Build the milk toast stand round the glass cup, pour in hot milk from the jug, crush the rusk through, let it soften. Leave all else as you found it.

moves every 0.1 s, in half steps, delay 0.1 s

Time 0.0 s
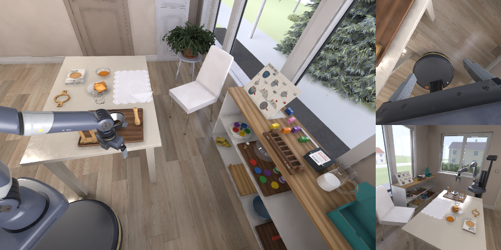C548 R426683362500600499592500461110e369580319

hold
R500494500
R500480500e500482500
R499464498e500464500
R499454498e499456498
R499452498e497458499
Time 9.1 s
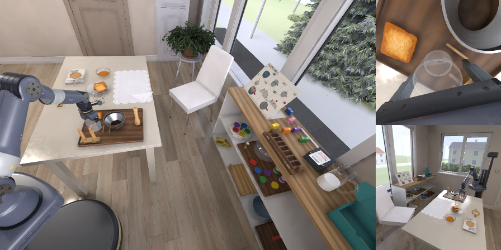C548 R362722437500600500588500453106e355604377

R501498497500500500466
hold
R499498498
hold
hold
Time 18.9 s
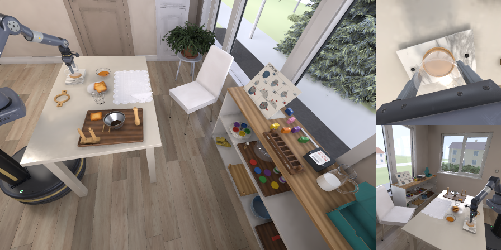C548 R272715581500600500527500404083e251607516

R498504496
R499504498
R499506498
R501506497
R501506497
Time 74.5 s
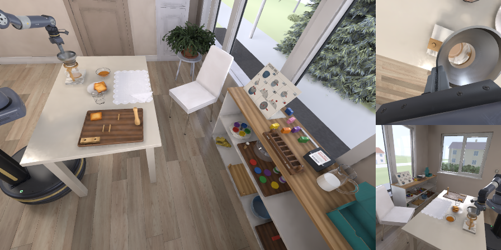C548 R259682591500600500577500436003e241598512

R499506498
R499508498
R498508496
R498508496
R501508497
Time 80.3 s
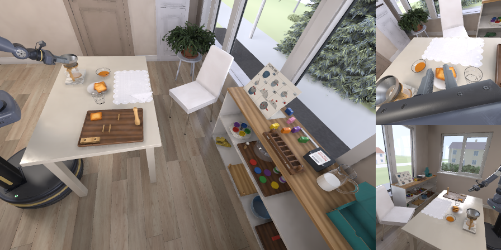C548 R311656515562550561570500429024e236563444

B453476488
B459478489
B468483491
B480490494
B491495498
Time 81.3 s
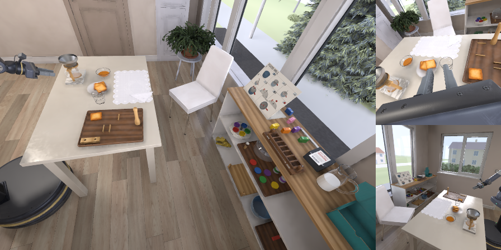C548 R311656474565550557566500425024e231563404

B473451490
B471447489
B469445488
B469444488
B469444488
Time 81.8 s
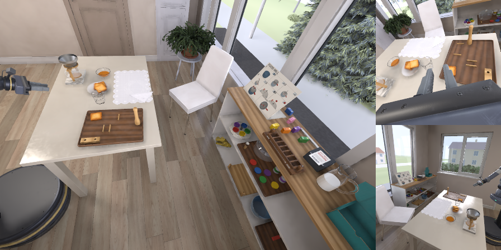C548 R320656440567550555563500422024e237563377

B470446489
B473451490
B477457491
B481465492
B485473494
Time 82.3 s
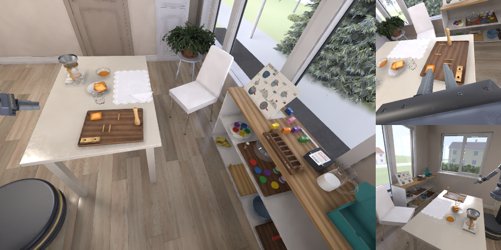C548 R328656405569550552560501420024e243563344

B490482496
B496491498
B502495499
B509489498
B516479496
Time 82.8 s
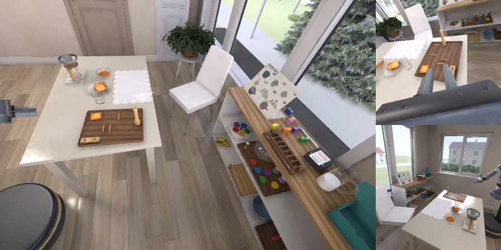C548 R332656396570550551559500419024e247563334

B522469494
B528461493
B532455492
B535451490
B537449490
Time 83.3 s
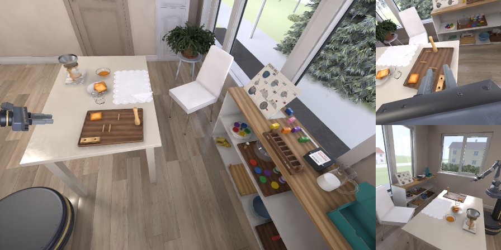C548 R357656385571550549557500418024e266563327

B537449490
B536450490
B532454491
B529459492
B524467494
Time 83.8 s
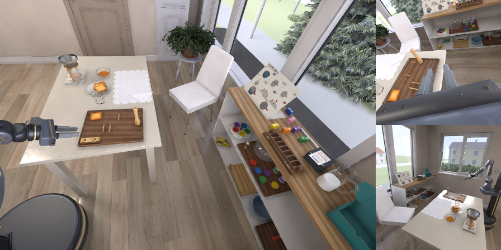C548 R394656368573550547554501416024e304563312

B519475495
B511484497
B505493499
B503498499
B507498498
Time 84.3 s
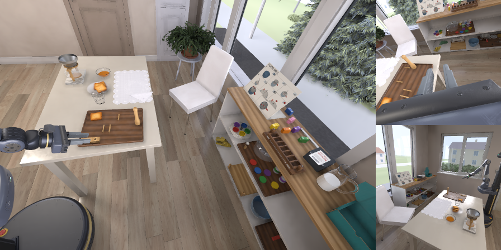C548 R403656363574550546553501415024e313563308

B513496497
B518493496
B523491494
B528489493
B533488492
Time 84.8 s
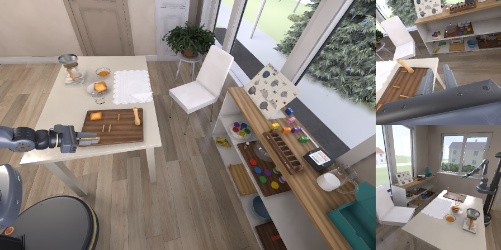C548 R414656363574550545551500414024e321563309

B537486492
B541485491
R502500499 B545483489
B549481488
B552480487
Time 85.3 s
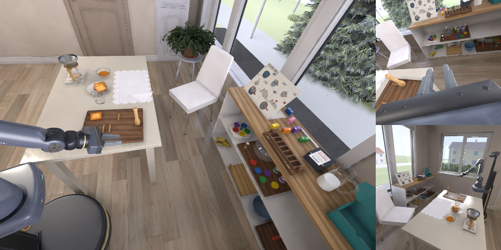C548 R443656362576550541548500412024e350563312

B556479487
B559478486
B561476485
B563475485
B565475485
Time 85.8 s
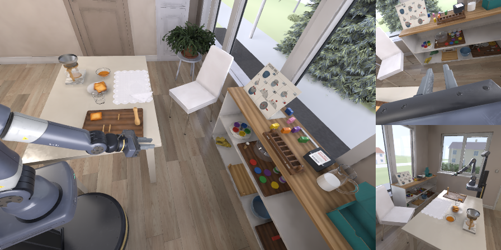C548 R478656360578550538543500410024e378563314

B566475484
B567474484
B567474484
B568473483
B569473483
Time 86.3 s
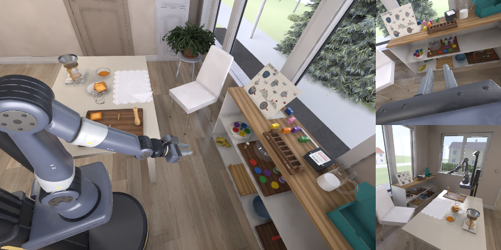C548 R520656354580550533538500407024e418563315

B567474484
B566475484
B564475485
B562476485
B561477485
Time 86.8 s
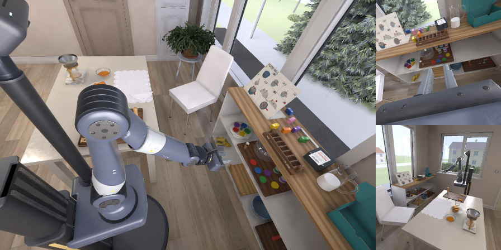C548 R567656345582550527531500405024e466563312

B559478486
B555479487
B552480488
B548481489
B545483489
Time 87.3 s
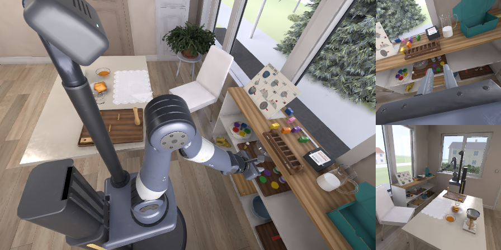C548 R601656336584550523527500404024e499563309

B540485490
B536487491
B531488493
B526490494
B521492495
